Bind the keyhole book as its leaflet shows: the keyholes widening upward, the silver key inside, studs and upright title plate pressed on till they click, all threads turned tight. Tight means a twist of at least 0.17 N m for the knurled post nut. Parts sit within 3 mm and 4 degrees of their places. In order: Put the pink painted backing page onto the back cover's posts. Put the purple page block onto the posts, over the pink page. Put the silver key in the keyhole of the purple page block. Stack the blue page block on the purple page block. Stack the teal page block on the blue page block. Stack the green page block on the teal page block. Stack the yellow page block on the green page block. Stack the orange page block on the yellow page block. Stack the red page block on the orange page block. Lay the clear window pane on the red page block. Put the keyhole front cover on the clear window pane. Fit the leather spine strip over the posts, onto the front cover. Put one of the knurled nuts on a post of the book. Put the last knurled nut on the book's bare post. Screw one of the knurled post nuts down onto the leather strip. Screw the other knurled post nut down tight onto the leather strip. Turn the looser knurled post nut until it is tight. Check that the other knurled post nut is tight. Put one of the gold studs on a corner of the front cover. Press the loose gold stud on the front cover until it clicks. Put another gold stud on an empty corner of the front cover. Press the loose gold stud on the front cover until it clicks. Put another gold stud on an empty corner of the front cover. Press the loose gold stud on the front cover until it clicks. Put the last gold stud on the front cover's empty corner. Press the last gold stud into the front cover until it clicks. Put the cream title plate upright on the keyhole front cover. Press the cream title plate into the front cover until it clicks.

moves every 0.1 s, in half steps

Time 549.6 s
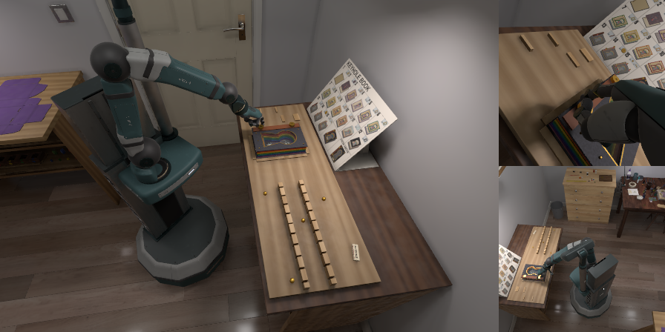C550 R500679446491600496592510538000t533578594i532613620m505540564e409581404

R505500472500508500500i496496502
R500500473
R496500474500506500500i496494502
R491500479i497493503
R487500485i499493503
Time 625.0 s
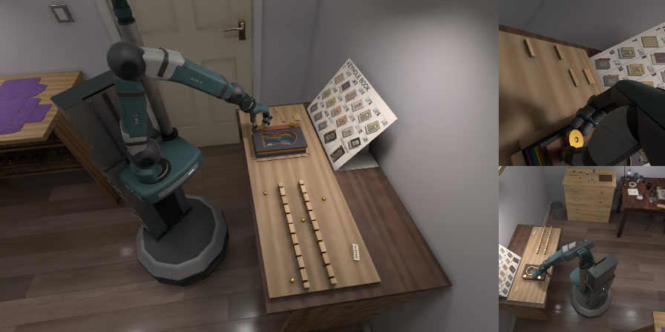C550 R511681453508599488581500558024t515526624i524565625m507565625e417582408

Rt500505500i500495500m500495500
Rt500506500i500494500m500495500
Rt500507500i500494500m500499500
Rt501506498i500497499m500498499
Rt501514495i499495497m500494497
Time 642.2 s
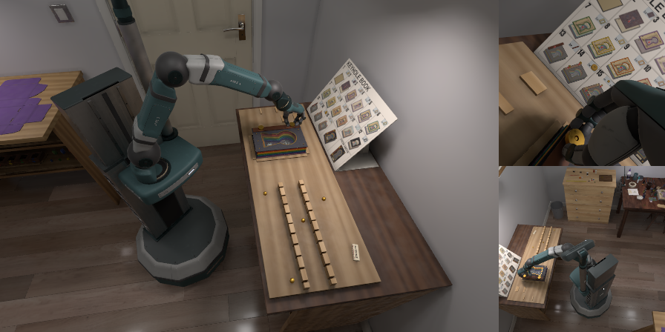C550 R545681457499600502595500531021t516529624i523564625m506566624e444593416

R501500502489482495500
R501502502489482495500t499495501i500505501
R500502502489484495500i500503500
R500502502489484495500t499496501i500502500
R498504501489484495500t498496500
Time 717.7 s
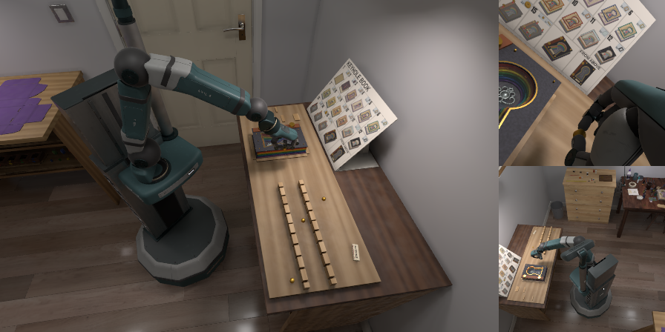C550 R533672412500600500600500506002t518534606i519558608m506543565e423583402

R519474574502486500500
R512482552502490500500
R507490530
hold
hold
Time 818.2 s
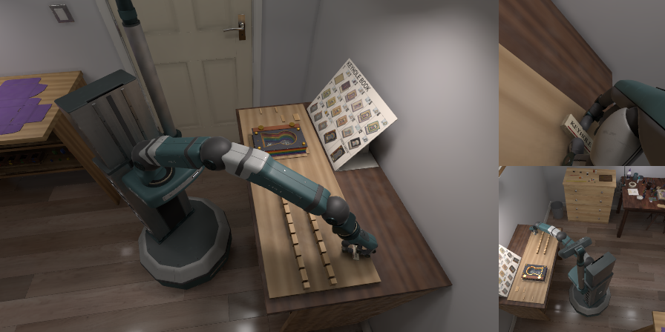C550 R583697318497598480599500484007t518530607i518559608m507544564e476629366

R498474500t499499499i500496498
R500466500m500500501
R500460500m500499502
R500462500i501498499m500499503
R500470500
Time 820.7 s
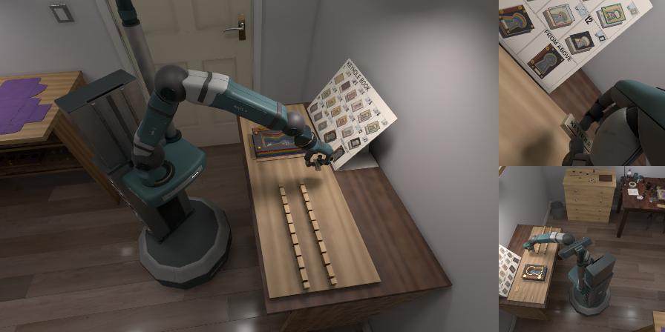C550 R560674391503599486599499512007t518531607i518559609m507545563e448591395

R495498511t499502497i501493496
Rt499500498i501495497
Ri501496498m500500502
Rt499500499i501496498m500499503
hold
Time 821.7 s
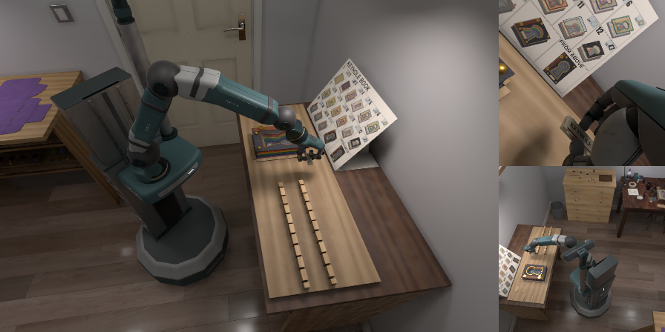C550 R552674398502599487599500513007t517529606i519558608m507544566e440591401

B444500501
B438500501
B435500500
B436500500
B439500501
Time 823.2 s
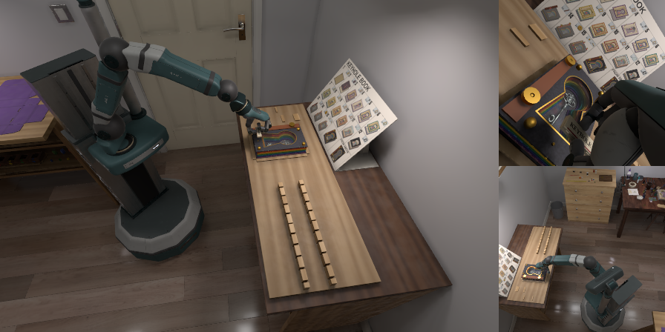C550 R508674433502599487599500513007t517529606i519558608m507544566e397591437

R500508498
R500516498502502500500
R500520498
R500516498
R500508500
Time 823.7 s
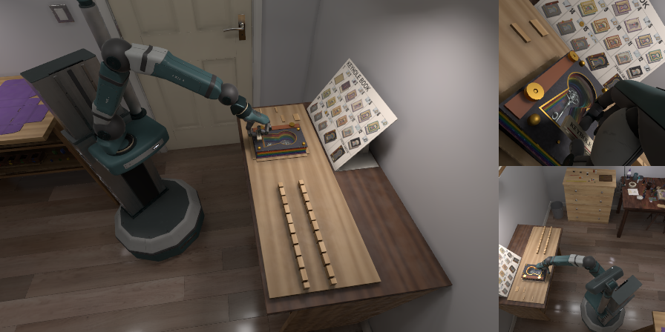C550 R509677433501599487599500512007t517529606i519558608m507544566e398592436

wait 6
R500498500
hold
hold
hold
R498514500
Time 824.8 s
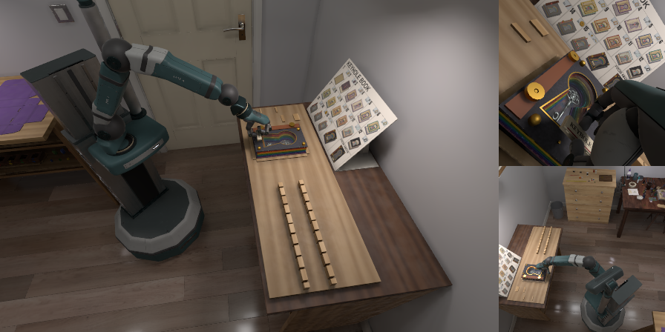C550 R509678433502599487599500512007t517529606i519558608m507544566e398592437

R498526501
R498532501
R498530501
R500522502
R500514502
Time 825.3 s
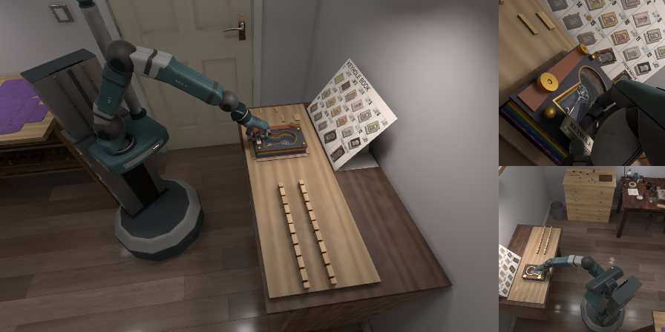C550 R508685434502599487599500512007t517529606i519558608m507544566e400593437

R500510500
R500510500
R500508500
hold
Rt500502499i500496498m500500501
Rm500501500
Rm500500499
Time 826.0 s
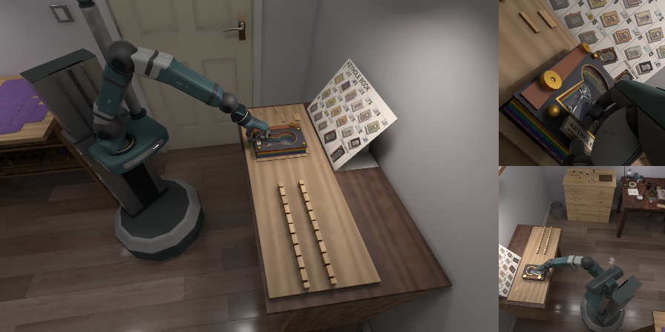C550 R508686434502599487599500512007t517529606i518558608m507545566e401593437

Rt500501500i500499500
Rt500499500i500501500m500499500
Rt500496501i500503500
Rt500494501i500505500
Rt499493501i499510500m500500504
Rt499494500i498511500m500500506
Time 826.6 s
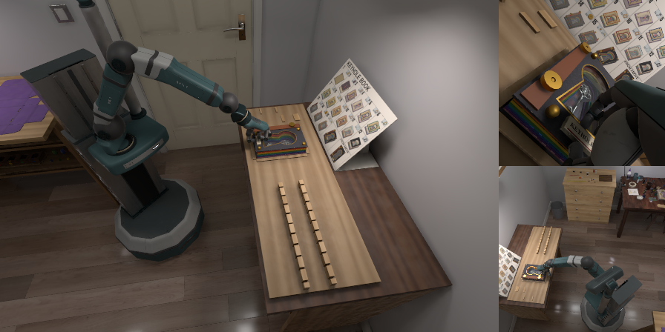C550 R508686434502599487599500512015t517524607i518564607m507543567e401593437

Ri498509500m500500506
R499500498t500502500i499503501m500500505
R499484498t500503500i500496500
R500468500t501505499i501493499m500500499
R500460500t501505498i501492498m500500497
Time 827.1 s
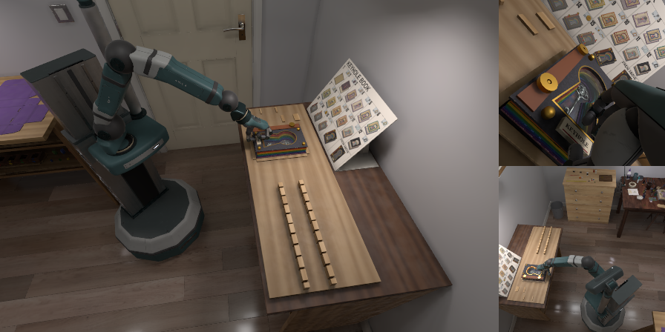C550 R508683434502599487599500512016t517524606i517567607m507543573e400593437

R500464500t501505498m500500497
R500478500t500500501i499503501m500500503
Rm500500502
Rm500500503
hold
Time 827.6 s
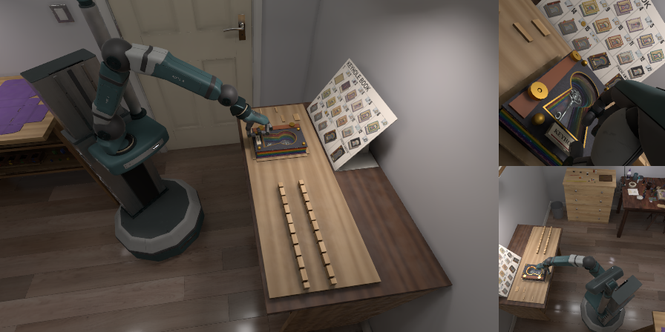C550 R508678434502599487599500512014t517526607i517568608m507543574e398592437

Rt501505500i501495500
hold
Ri501495500
Ri500495500
Ri500495500
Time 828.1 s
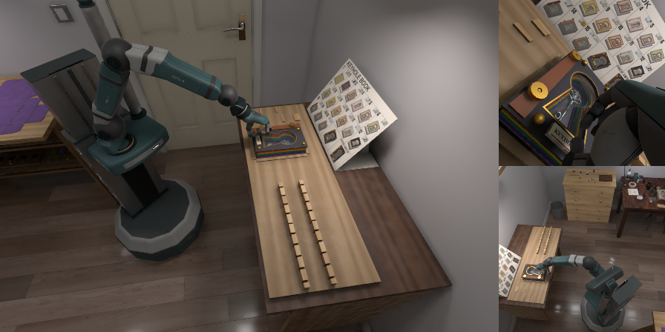C550 R508678434502599487599500512005t518532607i518561608m507543574e398592437

Rt500502500i501495500
Rt500503500i501495500
Rt500504500i501495500
Ri500495500
Rt500503500i500496500
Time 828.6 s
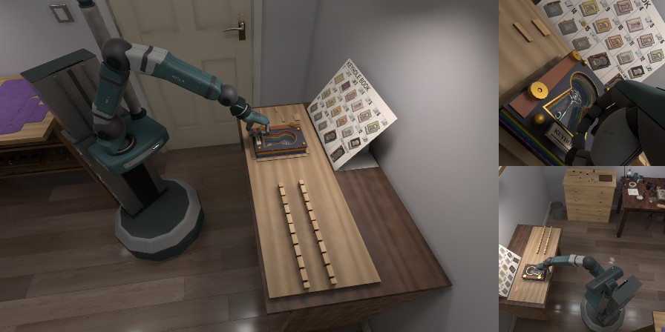C550 R508678434502599487599500512000t518536607i519553608m507543574e398592437

Rt499503500
Rt499503500
R500502500t500504500
R499512498t500505499
R497524497t501502498i501497498
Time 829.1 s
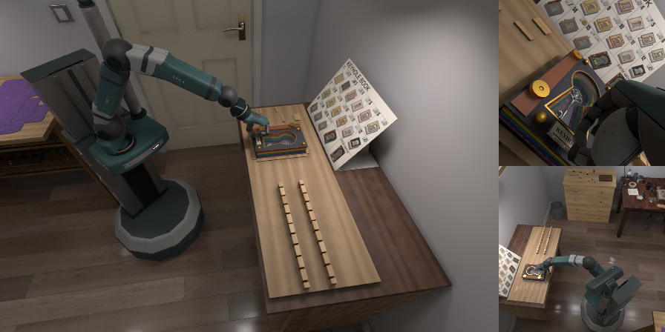C550 R508680433502599487599500512000t517540607i519552608m507543574e398592437

R499528498t501503498i501496498m500500497
R498522500t500501498i500497498
R498518500t500502499i500498499m500500497
R498514500m500500497
R500514500
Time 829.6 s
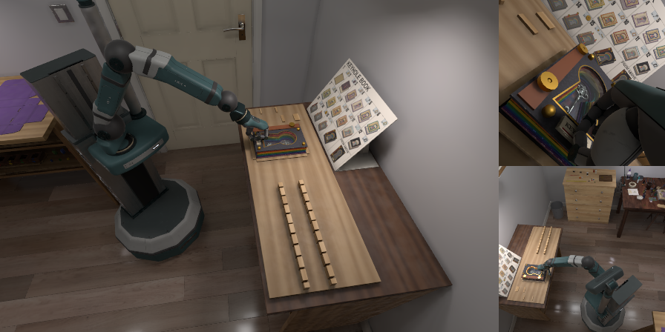C550 R508684433502599487599499512000t518539606i519550607m507543570e400593436

R500518500t501508495i501493496
Rt502515491i503487492m500501498
R498518500t502518489i502485490m500500497
R496516499500500502500t503517490m500500497
Rm500500497
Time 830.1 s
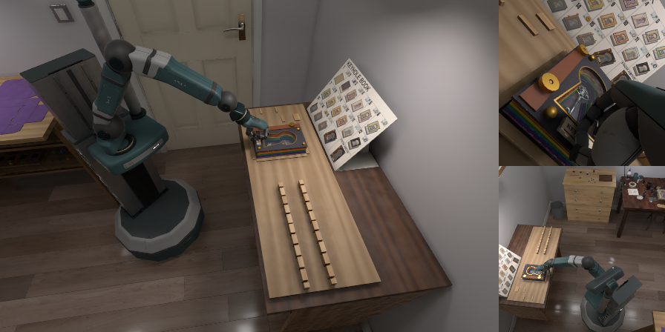C550 R508684434503599488599499512000t516541605i520550606m507544566e400593437

R499518496m500500497
Rm500501498
R499516496m500501498
R499508496t504515491i503486491m500501498
R499498496t503511494i502491494m500501497
R499490496t502506497i501495497
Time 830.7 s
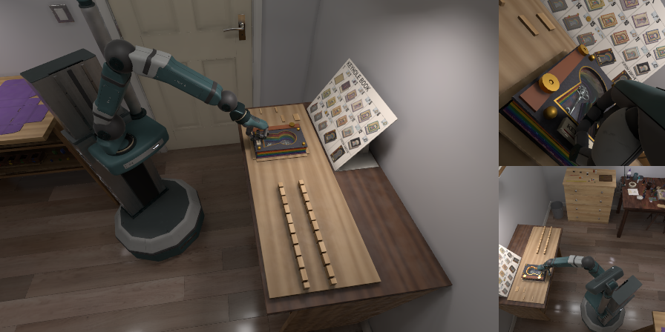C550 R508684434502599488599500512000t516540605i520550607m507545562e400593437

R501480496t502503498i501497498
R502470499t501499499i500503499m500499502
R504470501t500490501i499512501m499500507
R504480501t499484501i498519502m499499509
Rt500486502i498516501
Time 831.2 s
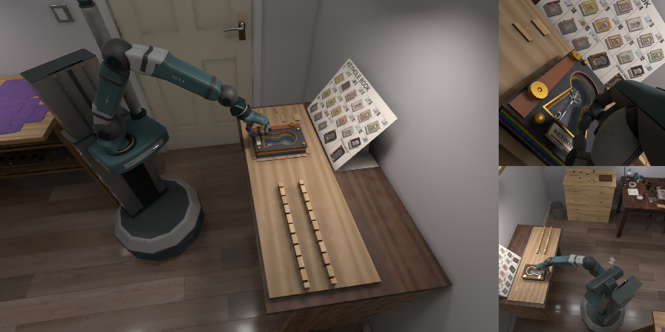C550 R508678434502599488599500512007t517531606i519561608m506545567e398592437

Rt500493500i498508500m500500506
Rm500499505
hold
hold
R485490501502502500500t498489503i498512504
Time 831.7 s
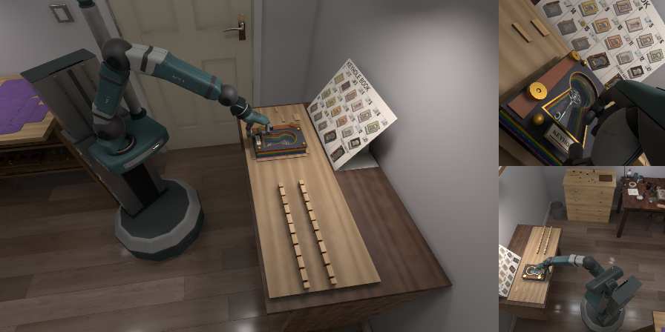C550 R508678434502599488599500512017t517524606i517569607m506543574e398592437

R467476500504506501500t497483512i498514510
R449460500506510499500t498486510
R436452501508512500500i499506505
R428446501508512502500t499498502
R426442501510512502500
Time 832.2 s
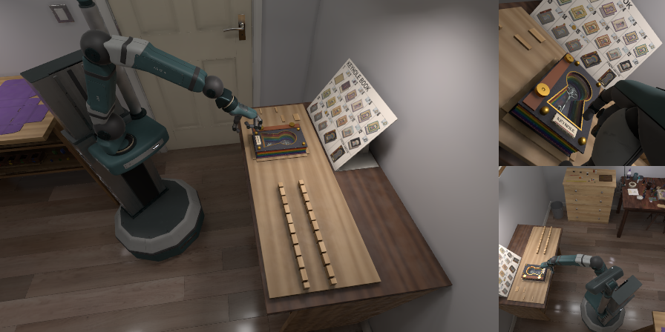C550 R494668434501600493600499504041t514508617i515585618m506543574e383585437

R428444501510514502500t501500500
R434450501508512502500
R447460500506508501500
R463472499504506501500
R482486500
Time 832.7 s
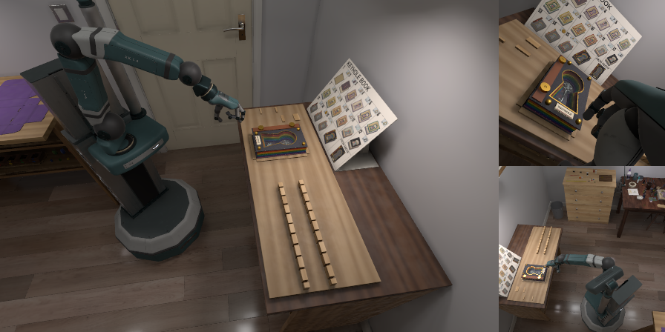C550 R479656435501600500600499494041t515508617i515585618m506543574e365581438

R494496501501502502500
hold
hold
hold
hold
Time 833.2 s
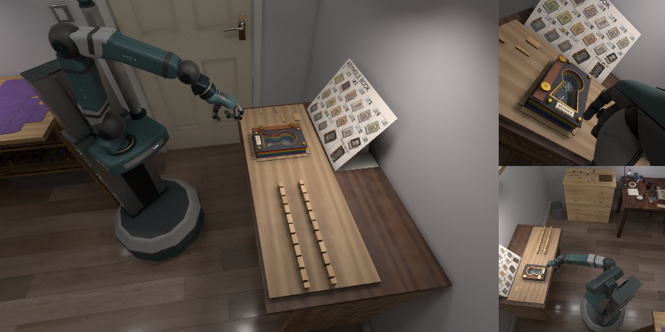C550 R478656435500600500600500493041t515508617i515585618m506543574e364581438

hold
hold
hold
hold
hold
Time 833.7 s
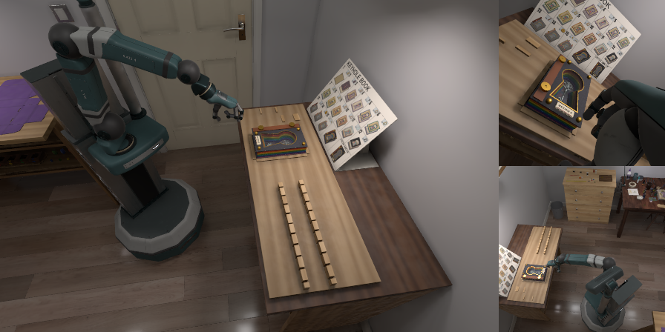C550 R478656435500600500600500493041t515508617i515585618m506543574e364581438

done
